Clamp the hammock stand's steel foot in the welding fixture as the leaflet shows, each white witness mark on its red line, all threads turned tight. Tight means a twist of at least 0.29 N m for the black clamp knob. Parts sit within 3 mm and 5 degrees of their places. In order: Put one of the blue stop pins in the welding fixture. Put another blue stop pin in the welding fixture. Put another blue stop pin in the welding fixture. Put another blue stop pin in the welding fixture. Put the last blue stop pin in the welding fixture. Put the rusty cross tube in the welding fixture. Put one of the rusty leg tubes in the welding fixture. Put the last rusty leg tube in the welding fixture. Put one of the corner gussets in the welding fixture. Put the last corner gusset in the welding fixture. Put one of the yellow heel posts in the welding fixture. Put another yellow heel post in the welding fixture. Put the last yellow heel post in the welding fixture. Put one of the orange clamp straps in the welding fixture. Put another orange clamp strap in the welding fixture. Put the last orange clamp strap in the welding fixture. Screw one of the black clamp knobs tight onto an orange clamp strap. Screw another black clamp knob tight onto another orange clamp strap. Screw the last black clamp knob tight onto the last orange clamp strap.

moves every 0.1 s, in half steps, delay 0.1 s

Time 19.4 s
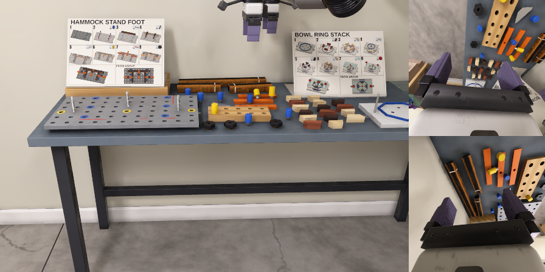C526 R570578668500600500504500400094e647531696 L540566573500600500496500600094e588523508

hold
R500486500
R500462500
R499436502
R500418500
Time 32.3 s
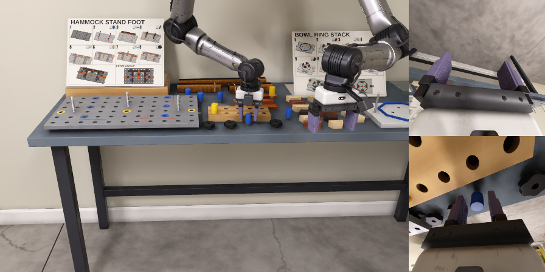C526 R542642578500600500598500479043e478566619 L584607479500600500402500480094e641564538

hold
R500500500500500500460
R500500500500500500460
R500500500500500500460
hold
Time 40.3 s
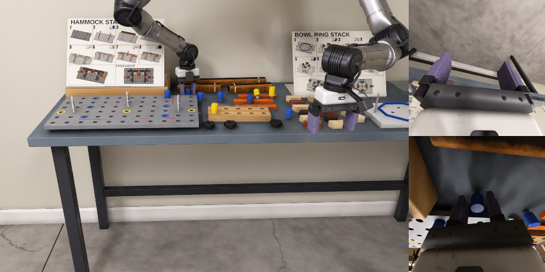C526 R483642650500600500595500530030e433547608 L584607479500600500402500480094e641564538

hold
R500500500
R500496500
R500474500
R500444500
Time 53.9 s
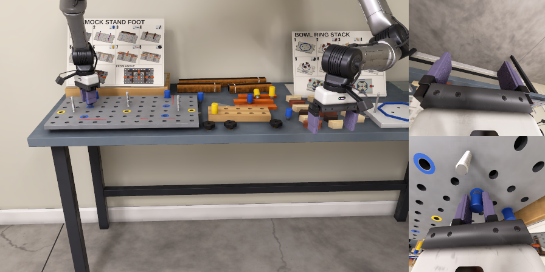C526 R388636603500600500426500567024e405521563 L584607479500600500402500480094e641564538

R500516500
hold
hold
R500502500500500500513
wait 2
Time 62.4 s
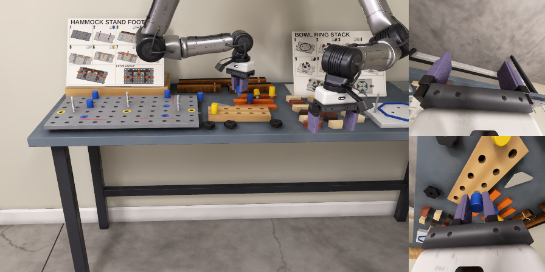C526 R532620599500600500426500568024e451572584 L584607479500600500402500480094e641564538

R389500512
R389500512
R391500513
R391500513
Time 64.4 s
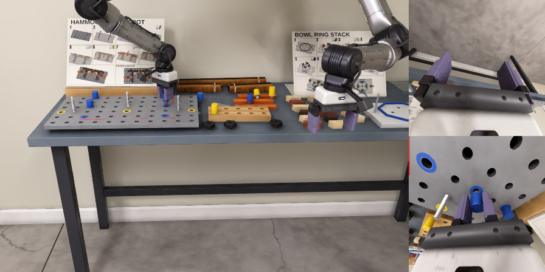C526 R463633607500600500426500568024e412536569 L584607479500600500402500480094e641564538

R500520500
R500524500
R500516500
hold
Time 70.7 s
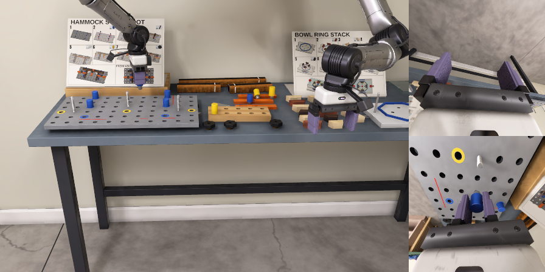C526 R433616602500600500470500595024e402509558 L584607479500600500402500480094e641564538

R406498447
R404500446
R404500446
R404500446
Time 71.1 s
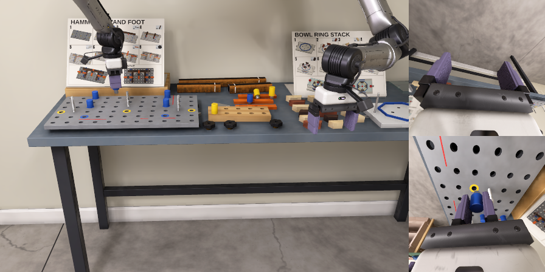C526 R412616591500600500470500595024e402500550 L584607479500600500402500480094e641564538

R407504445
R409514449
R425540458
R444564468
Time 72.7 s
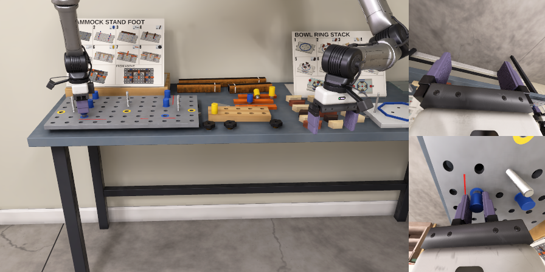C526 R389635578500600500470500595024e403511555 L584607479500600500402500480094e641564538

R500516500
hold
hold
R500500500500500500513
hold
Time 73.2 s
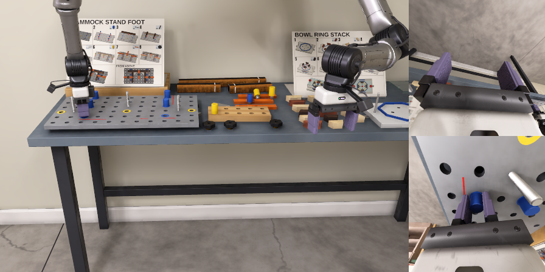C526 R389638578500600500470500595024e404514557 L584607479500600500402500480094e641564538

hold
hold
hold
hold
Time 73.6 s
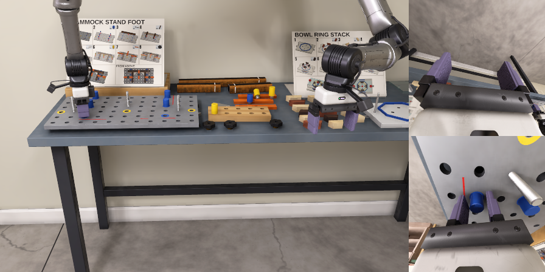C526 R389638578500600500470500595037e404514557 L584607479500600500402500480094e641564538

R504488502
R509464504
R529450510500500500506
R561450521
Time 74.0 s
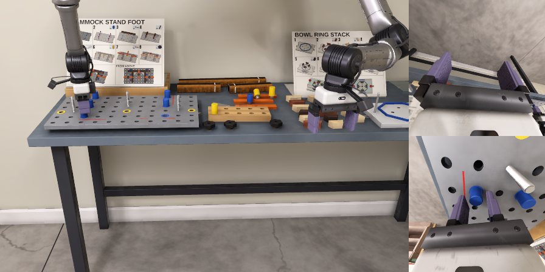C526 R392632579500600500470500595037e403508554 L584607479500600500402500480094e641564538

R590462531
R600476536
R602488537
R602496537
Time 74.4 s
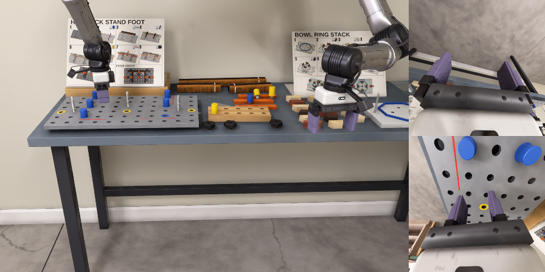C526 R413625586500600500470500595043e402505553 L584607479500600500402500480094e641564538

R605500536
R605502536
R604500538e508546524
R604500538
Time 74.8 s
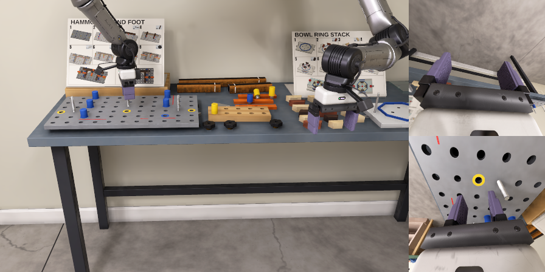C526 R435625594500600500470500595043e403513558 L584607479500600500402500480094e641564538

R603502535
R604500538
R604500538
R603500535
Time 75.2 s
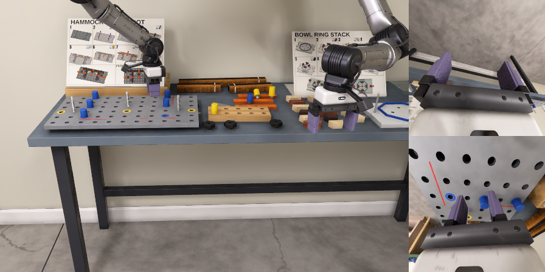C526 R455625601500600500470500595043e406522564 L584607479500600500402500480094e641564538

R605500536
R604500538
R604500538
R603500535e552570553
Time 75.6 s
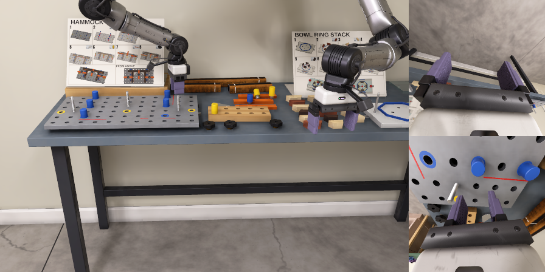C526 R480625609500600500470500595043e415540579 L584607479500600500402500480094e641564538

R603500535
R603500535
R602500537
R602500537
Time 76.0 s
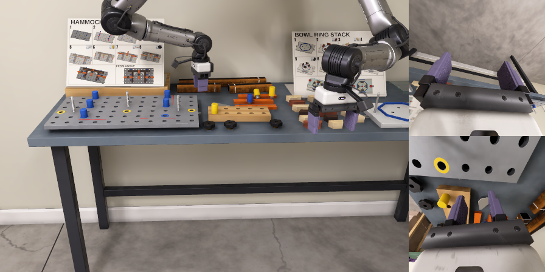C526 R503625617500600500470500595043e430554591 L584607479500600500402500480094e641564538

R605500536
R602500537e587546550
R602502537e590542544
R603504535
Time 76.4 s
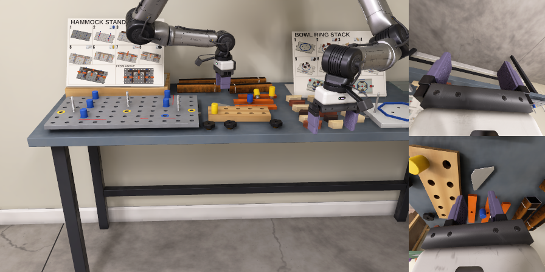C526 R525626625500600500470500595043e448564602 L584607479500600500402500480094e641564538

R603510535
R599516535
R580524528
R551530519
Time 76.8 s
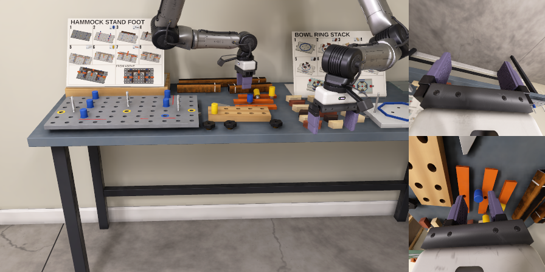C526 R546629632500600500470500595043e468569610 L585607479500600500402500480094e641564538

R525526508
hold
hold
hold
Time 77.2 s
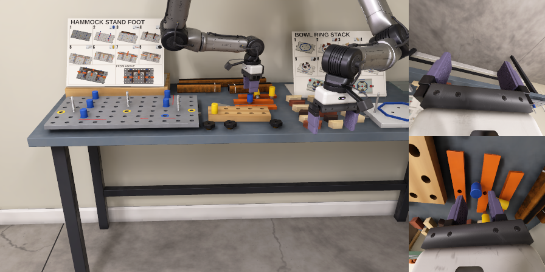C526 R549632633500600500470500595043e472570611 L584607479500600500402500480094e641564538

R498514499
R499528497
R499540497
R500542500
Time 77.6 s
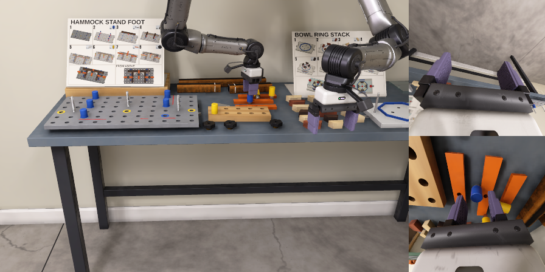C526 R549638632500600500470500595043e473571610 L584607479500600500402500480094e641564538

R500532500
R500518500
hold
hold
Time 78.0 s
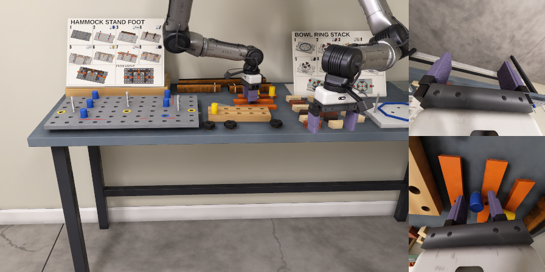C526 R549642632500600500470500595043e475571609 L584607479500600500402500480094e641564538

R501500498500500500460
R501500498500500500460
R500500500500500500460
hold
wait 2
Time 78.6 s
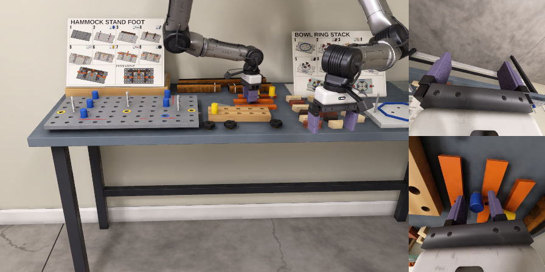C526 R549642632500600500470500595043e475571609 L584607479500600500402500480094e641564538

hold
R500500500500500500464
hold
hold
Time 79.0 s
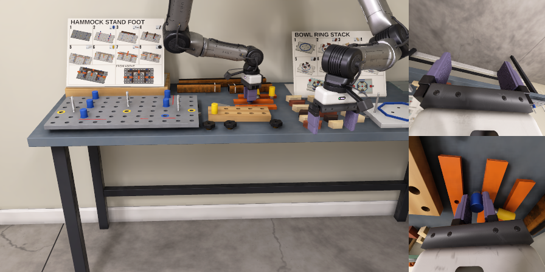C526 R549642632500600500470500595024e475571609 L584607479500600500402500480094e641564538

R500496500
R498474499e492498498
R496446498e481494502
R490420493
R478404489
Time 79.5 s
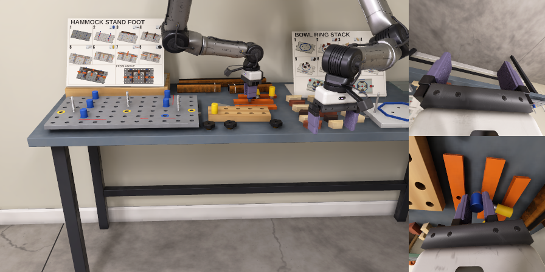C526 R549635632500600500470500595024e471570609 L585607479500600500402500480094e641564538

R461402479
R443414465
R426436455
R416456449
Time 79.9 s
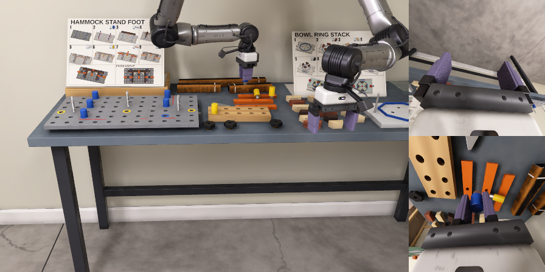C526 R541617627500600500470500595024e461566610 L585607479500600500402500480094e641564538

R408476446e410474447
R406488442e409470435
R406496442e411464432
R406500442
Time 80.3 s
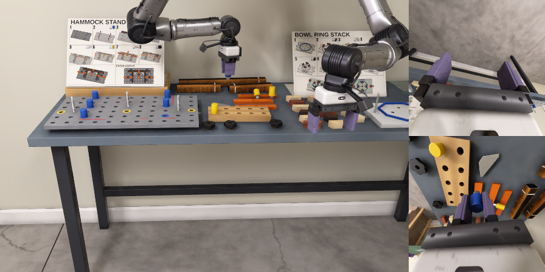C526 R519610614500600500470500595024e437558596 L584607479500600500402500480094e641564538

R404502441
R406500442
R406500442
R406500442
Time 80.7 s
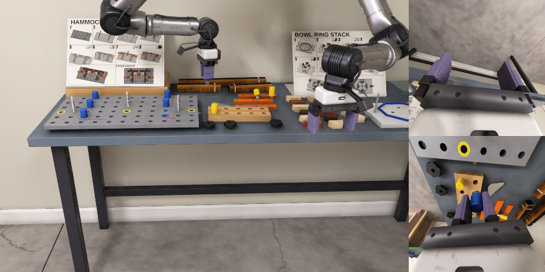C526 R499610602500600500470500595024e419545580 L584607479500600500402500480094e641564538

R406504442
R408512443
R408526446
R416542449
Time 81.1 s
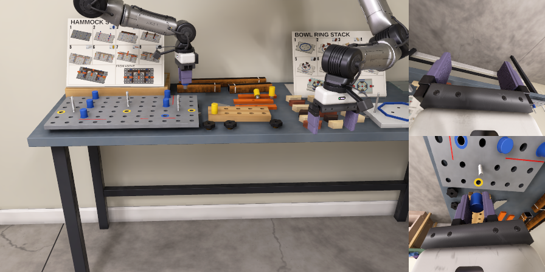C526 R481611592500600500470500595024e410532568 L584607479500600500402500480094e641564538

R432562457
R451576469
R472570484
R490552493
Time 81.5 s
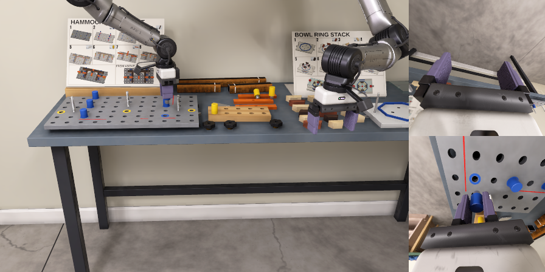C526 R465626582500600500470500595024e407527561 L584607479500600500402500480094e641564538

R496528498
hold
hold
hold
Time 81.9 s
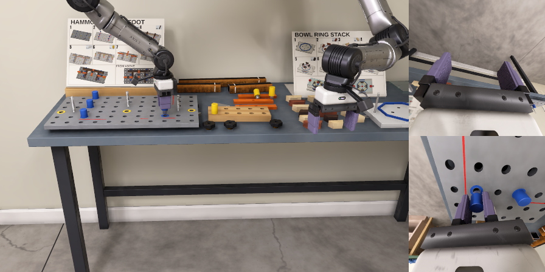C526 R464632582500600500470500595024e408529561 L584607479500600500402500480094e641564538

R502504501
R503510499
R501514498
R500516500
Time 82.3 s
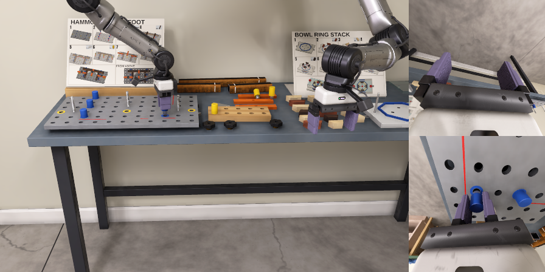C526 R464633582500600500470500595024e409530562 L584607479500600500402500480094e641564538

R500522500
R500524500
R500516500
hold
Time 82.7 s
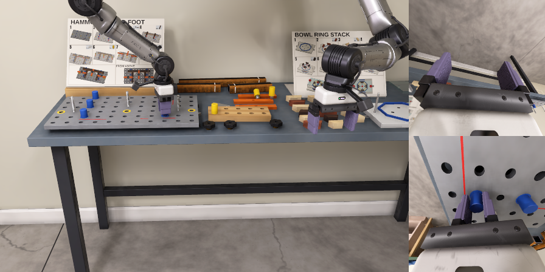C526 R464638582500600500470500595024e410533563 L585607479500600500402500480094e641564538

hold
hold
R500500500500500500513
hold
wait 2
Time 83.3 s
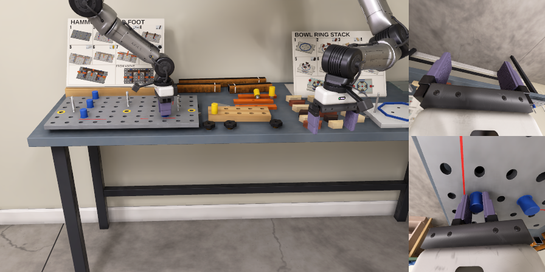C526 R464638582500600500470500595032e410533563 L584607479500600500402500480094e641564538

hold
hold
R499486502
R499464502
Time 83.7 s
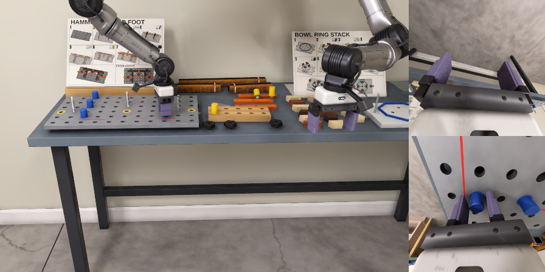C526 R464637582500600500470500595037e410532563 L585607479500600500402500480094e641564538

R502438505500500500519
R507416512500502500500
R514408529
R523410547500502500500
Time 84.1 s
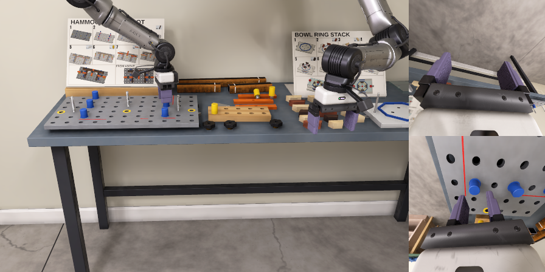C526 R466620585500600500470500596043e406523561 L584607479500600500402500480094e641564538

R533426563500504500500
R540446578500504500500e506518538
R543464588500504500500
R548480593500506500500
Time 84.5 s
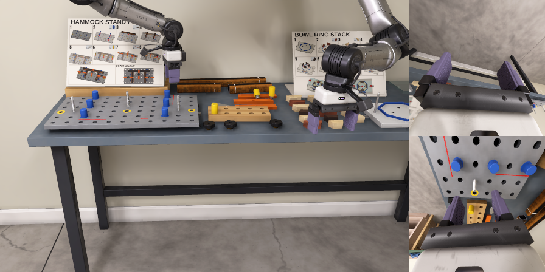C526 R474608600500600500473500596056e407526569 L584607479500600500402500480094e641564538

R549492595500506500500
R548498597500504500500
R547500595500504500500
R547500595500506500500
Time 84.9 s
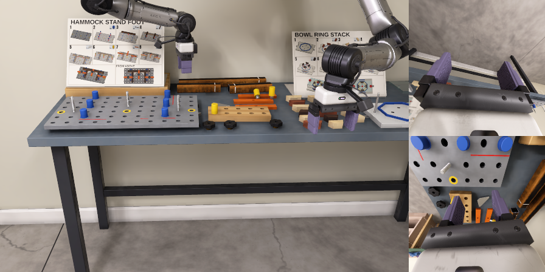C526 R484607621500600500477500597056e415535587 L584607479500600500402500480094e641564538

R547500595500506500500
R549498595501506498500e548528575
R549498595503504499500
R545500594502504501500
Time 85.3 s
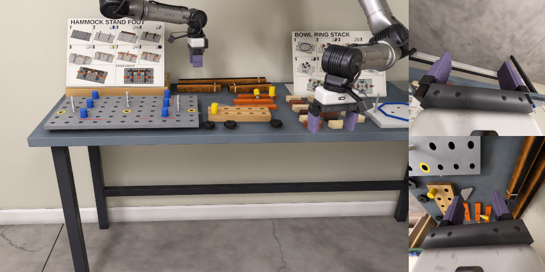C526 R495607641500600500481500598056e425541604 L584607479500600500402500480094e641564538

R546500596500506500500
R547500595500506500500
R548500593500504500500
R548500593500504500500
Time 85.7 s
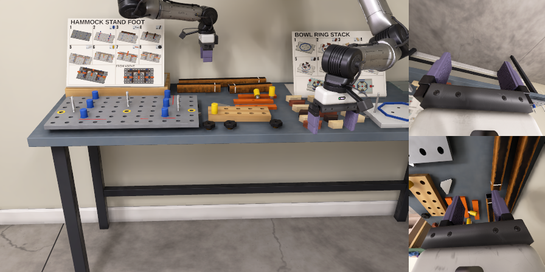C526 R506607662500600499485501599056e438542619 L584607479500600500402500480094e641564538

R547500595502506501500e569504559
R547500595503506499500e576514549
R546502592501506498500e581518540
R545508589500504500500e583508543
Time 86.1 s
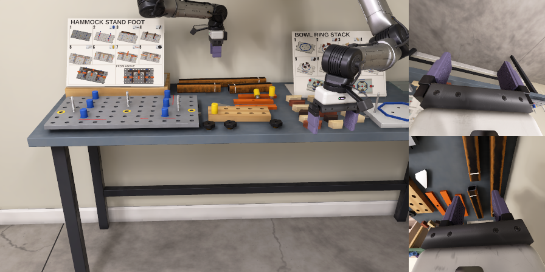C526 R516607682501600499489501599056e455544630 L584607479500600500402500480094e641564538

R538512577502504501500e575498542
R526514555e557498528
R512514530
R504510511
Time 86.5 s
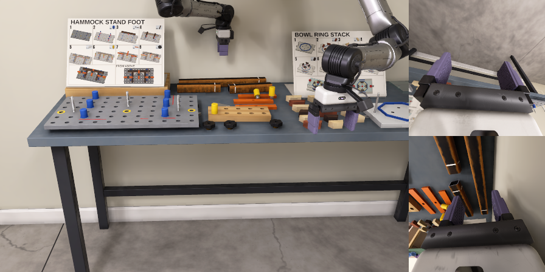C526 R522610694500600500491500600056e468544637 L585607479500600500402500480094e641564538

hold
hold
hold
R500520500
R500540500
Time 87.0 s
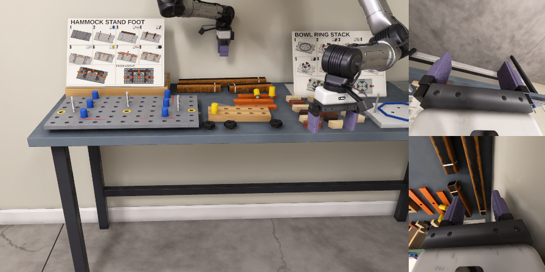C526 R522610695500600500491500600056e469545637 L584607479500600500402500480094e641564538

R501562498
R501574498
R499580497
R499576497
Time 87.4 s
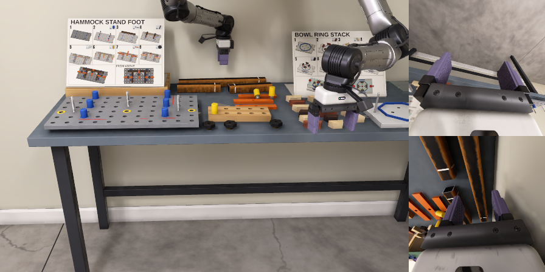C526 R522622695500600500491500600056e473548635 L584607479500600500402500480094e641564538

R498564499
R498550499
R500540500
R500532500
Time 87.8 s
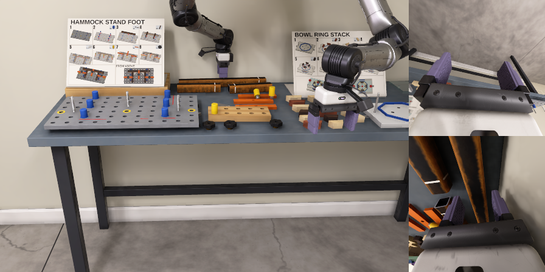C526 R522638694500600500491500600056e483553634 L584607479500600500402500480094e641564538

R500528500
R499528502
R500526500
R503520499
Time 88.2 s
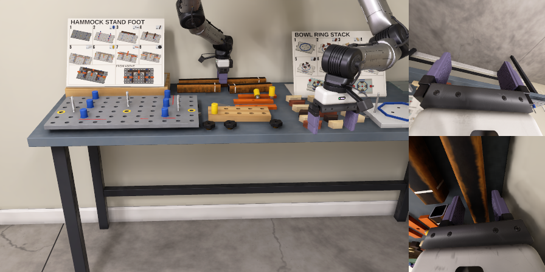C526 R522644694500600500491500600056e490554633 L584607479500600500402500480094e641564538

R500510500
hold
hold
R500500500500500500460
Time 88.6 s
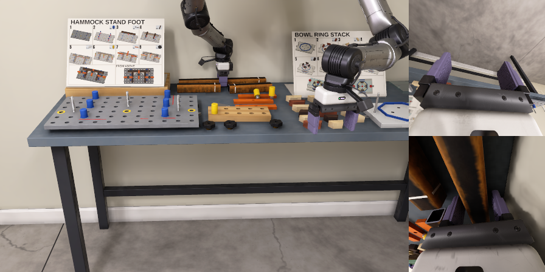C526 R522646694500600500491500600056e492554633 L584607479500600500402500480094e641564538

R500500500500500500460
R500500500500500500460
R500500500500500500460
R500500500500500500460
R500500500500500500490
